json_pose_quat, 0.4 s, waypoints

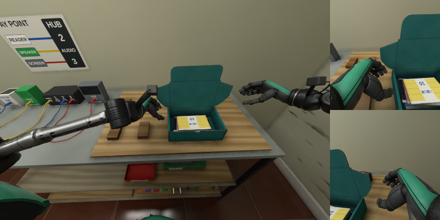R 631 -218 983, 16 75 -64, 95 5 30, 48, tips 15 15 124, 21 78 126, 4 78 125, -12 79 122, -27 81 109. L 492 135 950, 36 -48 -80, -87 -48 -11, 47, tips 15 -16 124, 21 -78 126, 4 -78 125, -13 -79 121, -28 -81 109. Base. Head 13 32. Camera 158 21 1271, 73 20 -66, 23 -97 -4
{"right": {"position": [0.631, -0.218, 0.983], "rotation": [0.196, -0.577, -0.698, -0.376], "gripper": 0.048, "thumb": [0.015, 0.015, 0.124], "index": [0.021, 0.078, 0.126], "middle": [0.004, 0.078, 0.125], "ring": [-0.012, 0.079, 0.122], "little": [-0.027, 0.081, 0.109]}, "left": {"position": [0.492, 0.135, 0.950], "rotation": [0.115, 0.807, -0.498, 0.295], "gripper": 0.047, "thumb": [0.015, -0.016, 0.124], "index": [0.021, -0.078, 0.126], "middle": [0.004, -0.078, 0.125], "ring": [-0.013, -0.079, 0.121], "little": [-0.028, -0.081, 0.109]}, "base": [0.000, 0.000, 0.000], "head": [0.235, 0.562]}

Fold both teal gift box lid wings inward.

{"right": {"position": [0.639, -0.194, 0.978], "rotation": [0.272, -0.631, -0.604, -0.403], "little": [-0.028, 0.081, 0.109]}, "left": {"position": [0.513, 0.178, 0.968], "rotation": [0.174, 0.792, -0.421, 0.406], "index": [0.021, -0.078, 0.125], "middle": [0.004, -0.077, 0.125], "little": [-0.027, -0.081, 0.109]}}
